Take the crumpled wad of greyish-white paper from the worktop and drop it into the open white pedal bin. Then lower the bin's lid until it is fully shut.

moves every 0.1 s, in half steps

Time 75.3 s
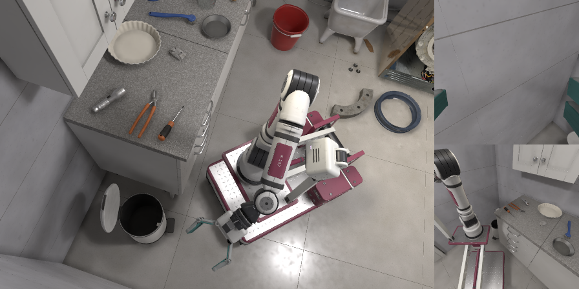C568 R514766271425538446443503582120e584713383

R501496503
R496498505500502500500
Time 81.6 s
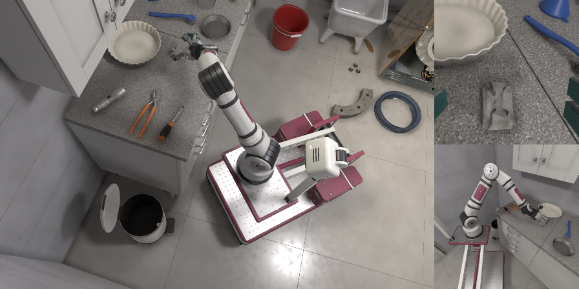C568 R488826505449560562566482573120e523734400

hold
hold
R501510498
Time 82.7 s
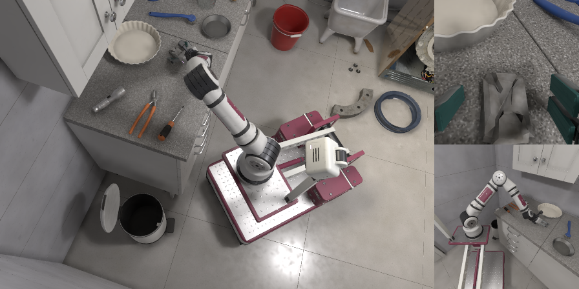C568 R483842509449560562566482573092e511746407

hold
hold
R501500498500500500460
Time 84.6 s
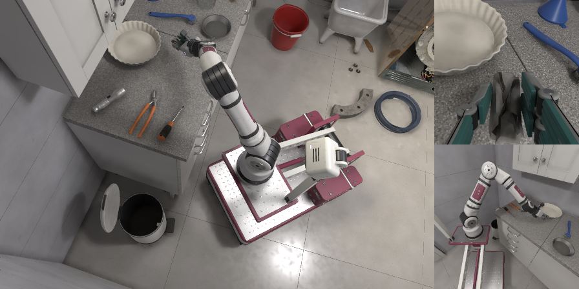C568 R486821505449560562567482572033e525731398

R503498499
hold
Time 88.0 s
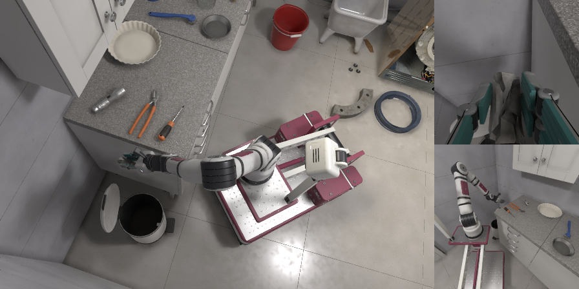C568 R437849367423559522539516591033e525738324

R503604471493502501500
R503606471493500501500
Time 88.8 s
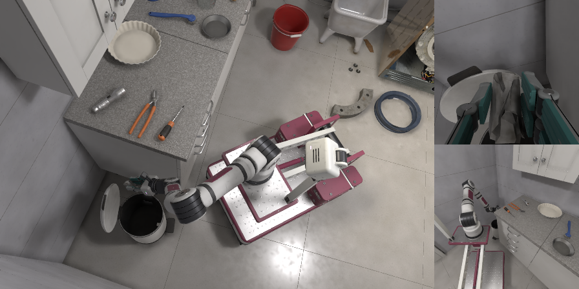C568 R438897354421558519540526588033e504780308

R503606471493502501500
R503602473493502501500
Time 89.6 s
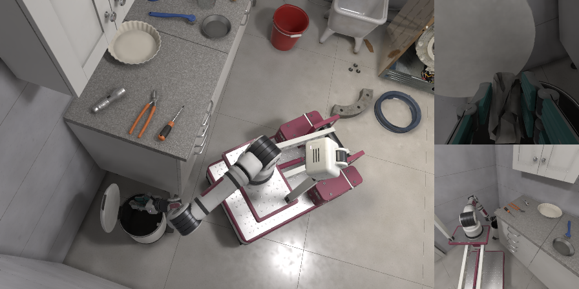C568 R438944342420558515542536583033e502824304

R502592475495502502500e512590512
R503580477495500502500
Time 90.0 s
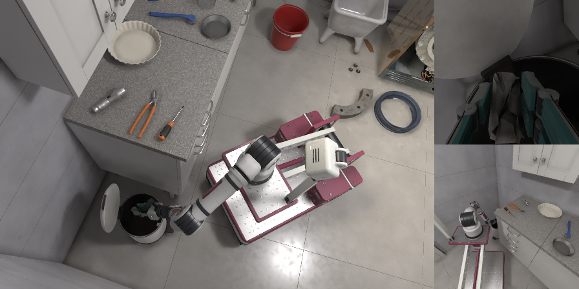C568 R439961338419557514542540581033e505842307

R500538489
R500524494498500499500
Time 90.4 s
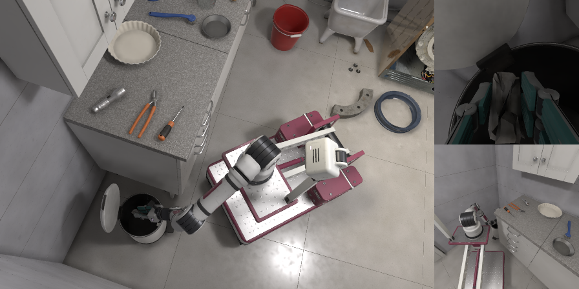C568 R438967336419557513542541581033e507848309

R502498501500500500540
R502496501500500500530
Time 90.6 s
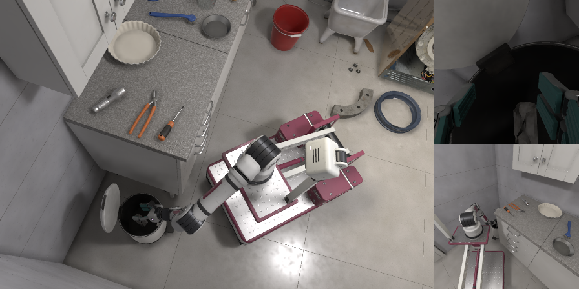C568 R439967336419557513542541581076e507848309

hold
hold
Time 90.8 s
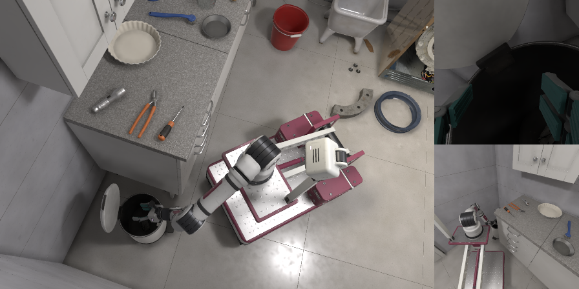C568 R439967336419557513542541581076e507848309

hold
hold
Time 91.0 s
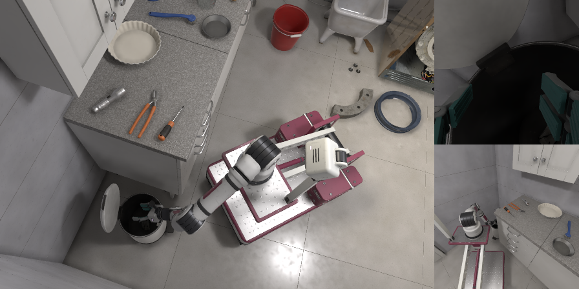C568 R439967336419557513542541581076e507848309

hold
hold
R499496502
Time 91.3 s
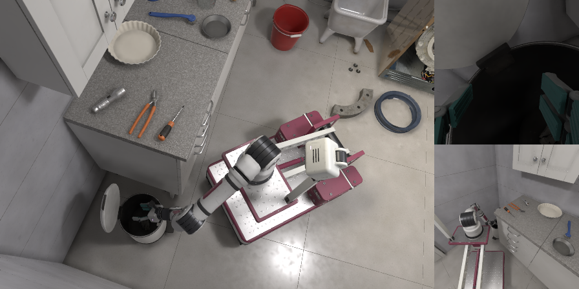C568 R439967336419557513542541581076e507848309

hold
R499496502
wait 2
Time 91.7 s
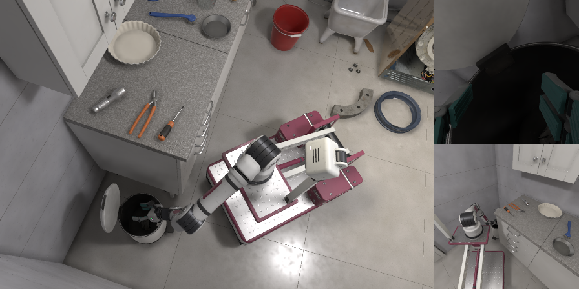C568 R438967336419557513542541581076e507848309

R497488501498502499500
R496478500494504498497
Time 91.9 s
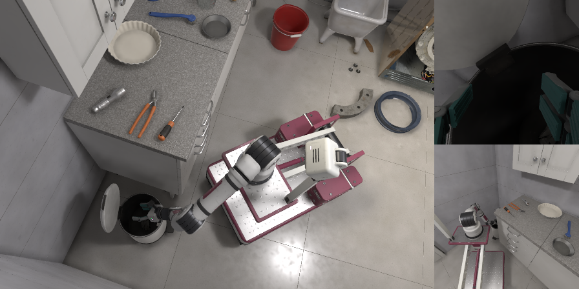C568 R438966336419557513543542580076e506847309

R491464501488508497500
R486452503484512496495e468440510
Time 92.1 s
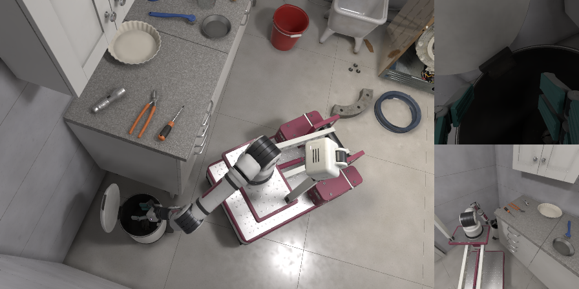C568 R437963336420559513545544577073e504843309

R479436504480518496500e459420515
R477422503476520495500e455404520
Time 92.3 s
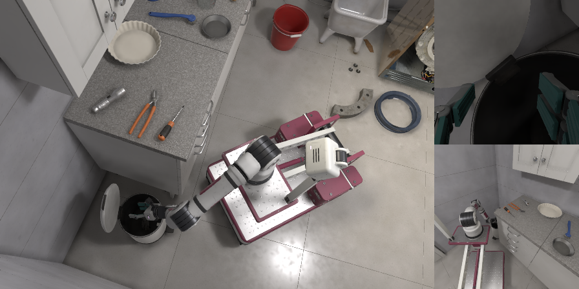C568 R435957337422561514551549571071e500835310

R476418501474522494500e456396527
R475414503473522493495e459394535
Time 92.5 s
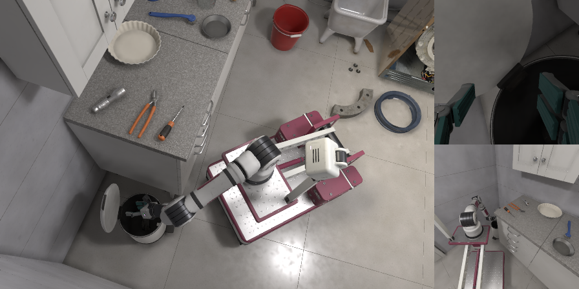C568 R433948337425564514557554562071e495824313

R474414505473522493500e466396540
R474414505473522493500e472398547
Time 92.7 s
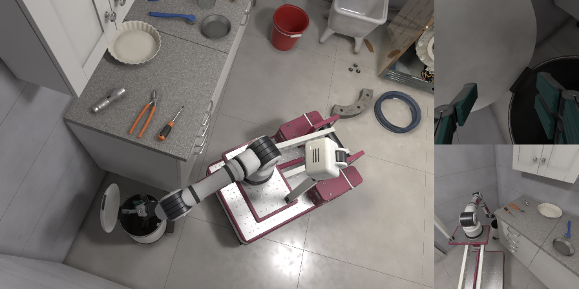C568 R430939337428568513564558551066e491812317

R472414504473522493500
R473414502473522493495
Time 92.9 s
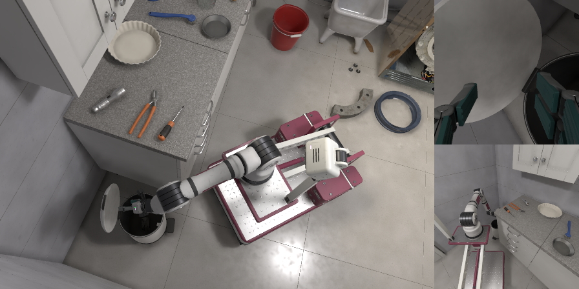C568 R427930337430571512569561539066e489801322

R472416504473522493500
R471416503473522493500
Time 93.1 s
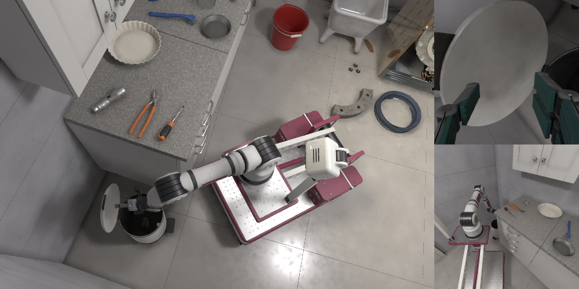C568 R425924337433573511572562530061e488791328

R468422504473522493497e495426559
R462428502474520494496e498436558
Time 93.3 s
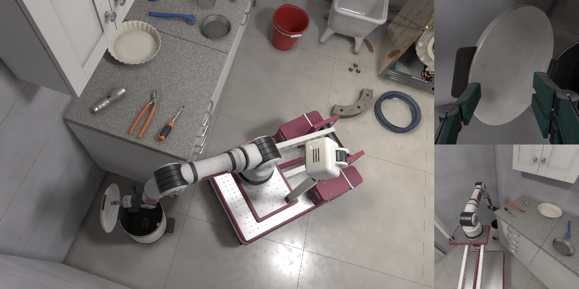C568 R421913338436577508577562514058e488783334

R464442504478518495500
R466452503482514497500
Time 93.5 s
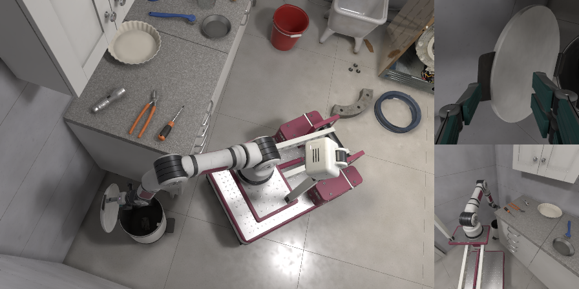C568 R417908338438578507578562506057e488777339

R476470501486510496500
R481478503492506499500
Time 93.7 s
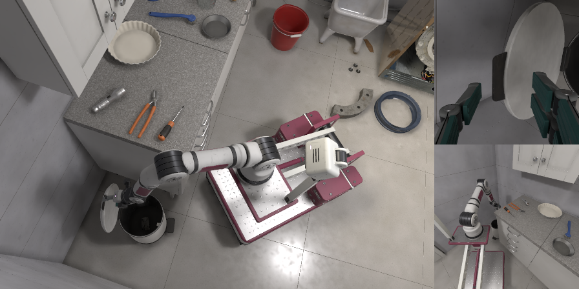C568 R413904338440580504579561497057e488775341

R493490501
R499494502
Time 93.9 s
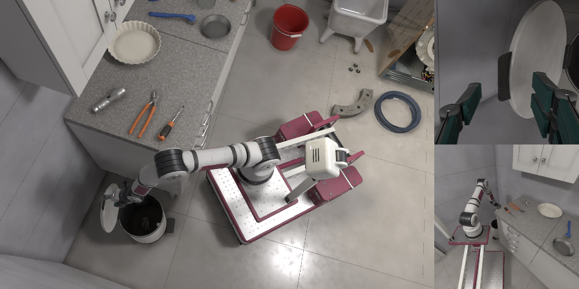C568 R412903338440580504580560495057e488775342

R502496501500500500500
hold
R500496500
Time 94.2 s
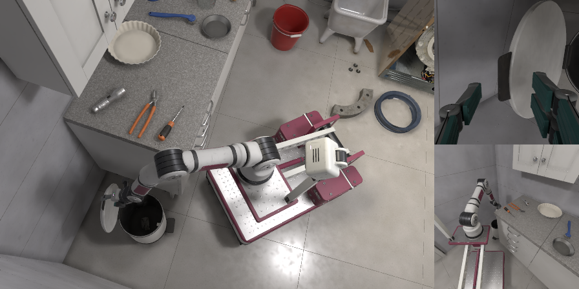C568 R412903338440580504580560495057e488775342

R497502501
R493510501500500500496
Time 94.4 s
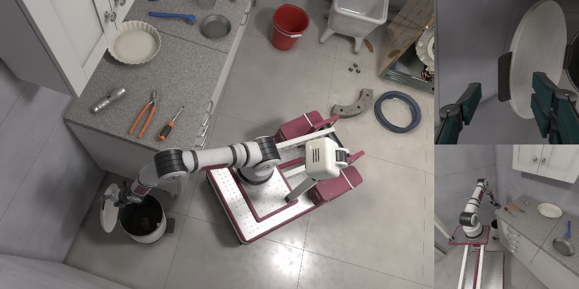C568 R412903338440580504580560495057e487775342

R488520502500502500500
R485528500500502500494
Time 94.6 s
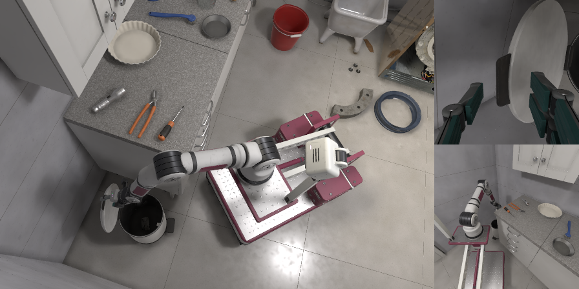C568 R410906338440580504580560495050e487778341

R485530500
R491530501499500502493
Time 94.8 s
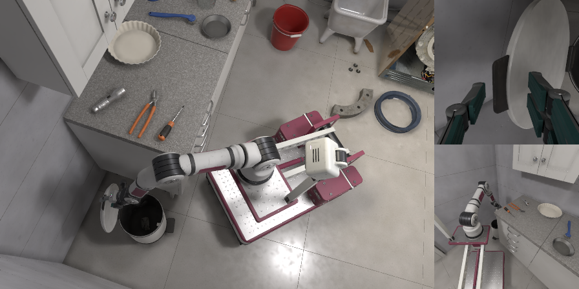C568 R409910338440580505580560495045e485782341

R507518499
R521508496498500504494
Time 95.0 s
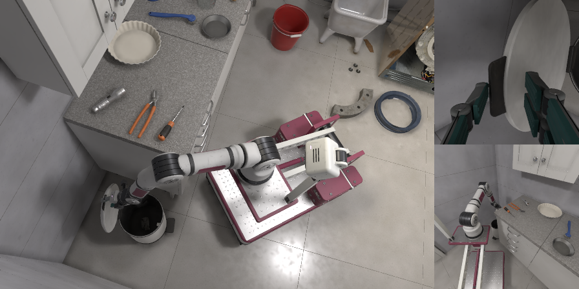C568 R409911338438579505578562494039e485784341

R539508495499500502500
R559514494500500500500
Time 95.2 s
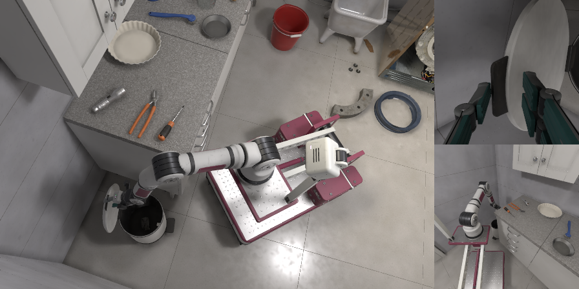C568 R413911338436577505577564494036e485783342

R575518492499500502500e500496506
R584522491499500502500e498502504
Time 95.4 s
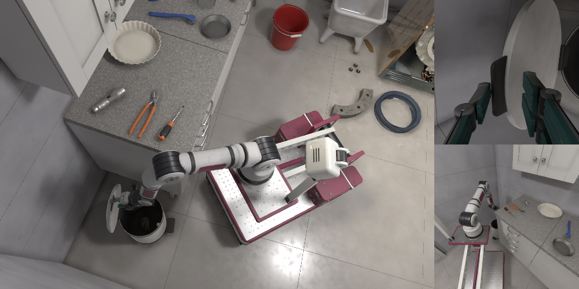C568 R419911338434575505575566494036e485781342

R586528490499500502500e498512495
R586534490499498502500e496522488
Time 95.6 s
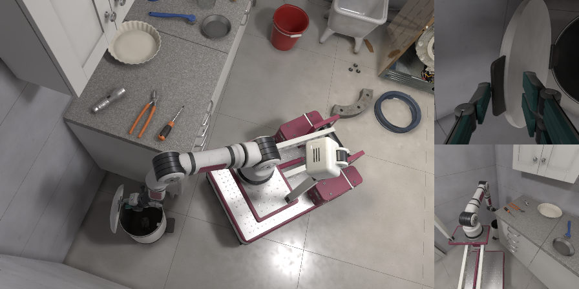C568 R430913337431572506572569494036e485782341

R584540489500498500500e495532487
R581544488500498500500e494542484
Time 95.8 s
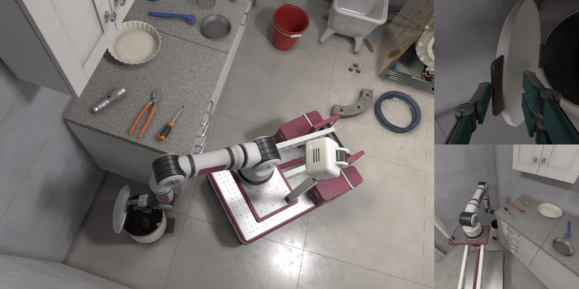C568 R439916336429571506570571495035e485784339

R574550489499498502500e492556482
R569556490498498504500e492566477
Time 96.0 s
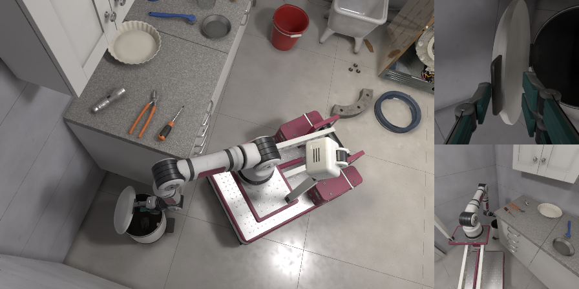C568 R447920336427568506568573495035e485789337

R566562493498500504500e494576478
R560564492500500504500e498586478
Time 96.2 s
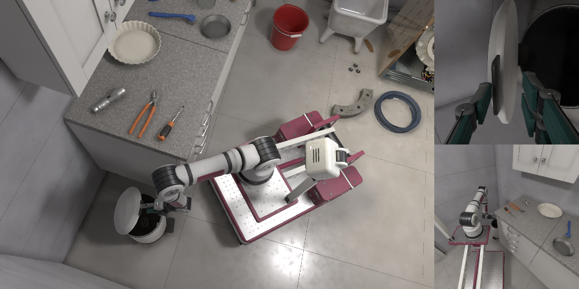C568 R453925335426567506567574495035e484797334

R555566492500498504500
R550570495500498504500
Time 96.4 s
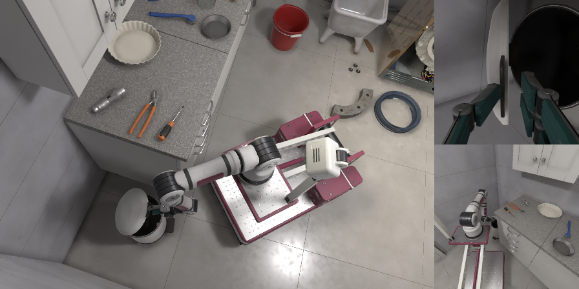C568 R460934334424565506565576495032e485807331

R543570496500498506500
R544568499500500506500e514594486
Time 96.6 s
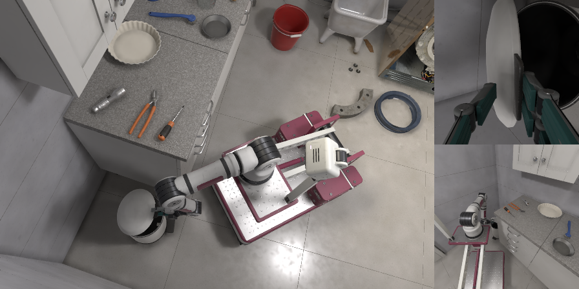C568 R465942334422563506562578495033e486817328

R543570496500500506500e517594490
R536570497500500506500e524592490
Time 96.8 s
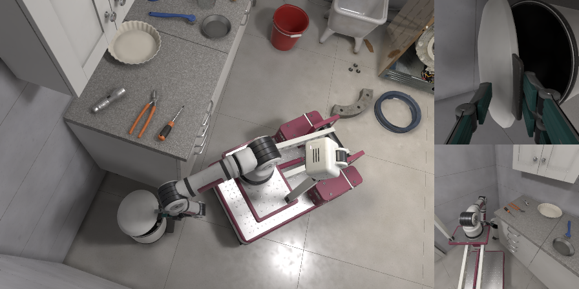C568 R469950334421561506561579495035e488827327

R529570497500500506500e527588492
R522564498501500507500e528580496
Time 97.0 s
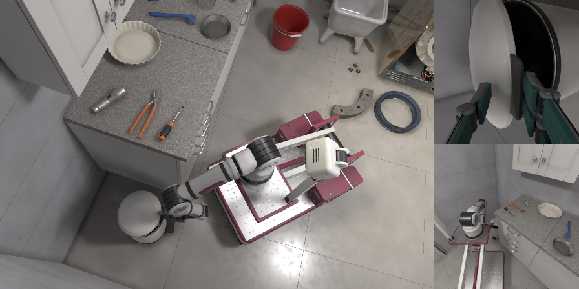C568 R471958333419559506558581495035e491837326

R518556499
R513550499500500504500
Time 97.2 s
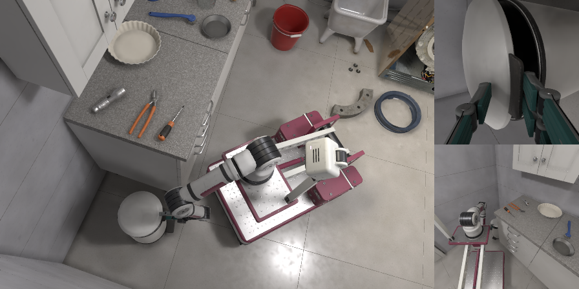C568 R473964333418557507557582496035e494845326

R509540499
R506532500498498504503
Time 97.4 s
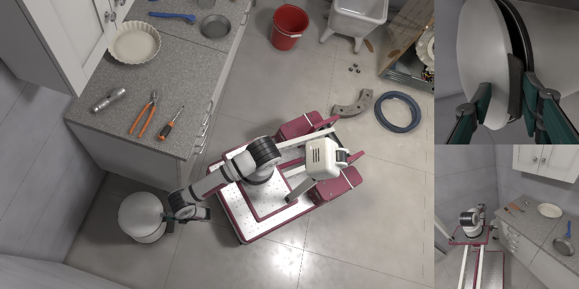C568 R474968333417556506556583496035e496850326

R504526500
R504522502501500503510
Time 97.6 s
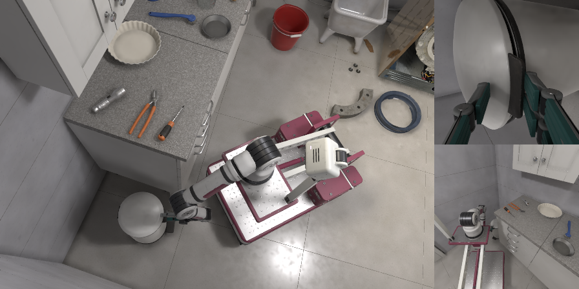C568 R474972333417555506555584496041e498854326

R502516501
R502514501500500500504
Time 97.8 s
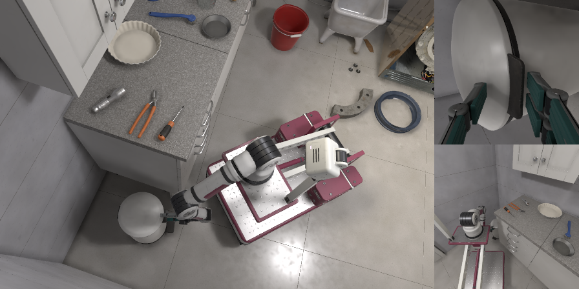C568 R474974333416554506554584496048e499856326

R502510501
R500504500
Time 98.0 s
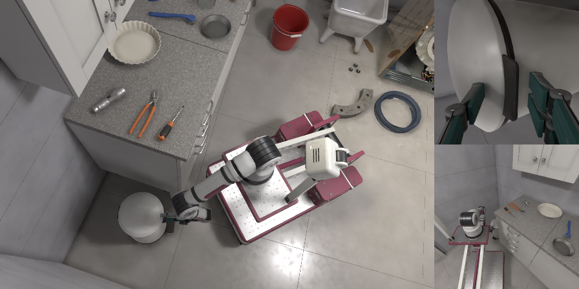C568 R474975333416554506554584496050e500857327

hold
hold
hold
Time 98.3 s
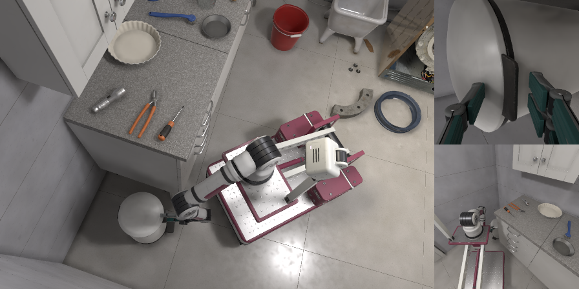C568 R474975333416555506554584496050e500858327

R506492500500500500503
R515488500500500500508
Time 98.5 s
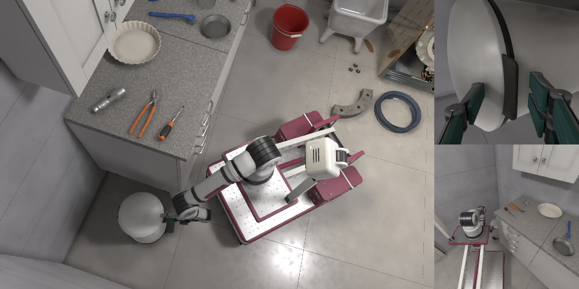C568 R475975333416555506554584496050e500857326

R525482497e498496499
R531476498500500500513
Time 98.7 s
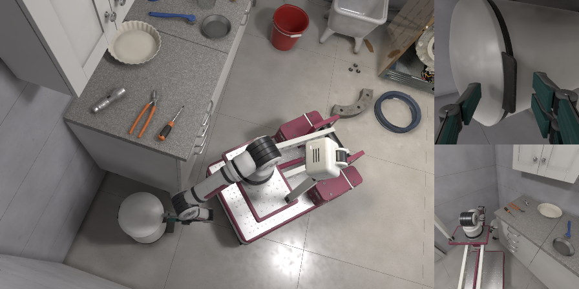C568 R478973333417555506555584496061e500857326

R535464499
R536454497499500497525
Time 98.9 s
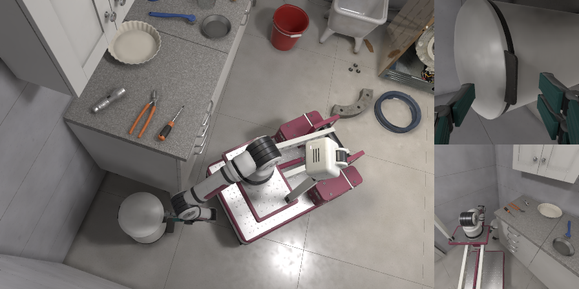C568 R482969333417555506555583496074e499855325

R527444498498500495500
R518438499499500493531e474446496
